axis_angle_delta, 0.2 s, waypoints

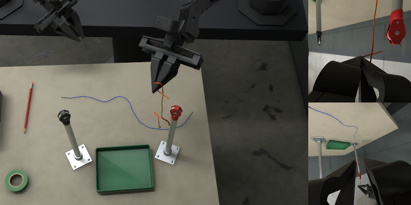R 327 -143 183, 56 68 -48, -79 61 -5, 14. L 576 62 342, 87 -41 -27, 48 85 22, 0. Camera 1031 22 1178, -45 4 -89, 1 100 4

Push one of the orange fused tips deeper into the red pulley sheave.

right position: 0.0 0.0 0.0
left rotation: -0.61 0.74 0.27 0.1
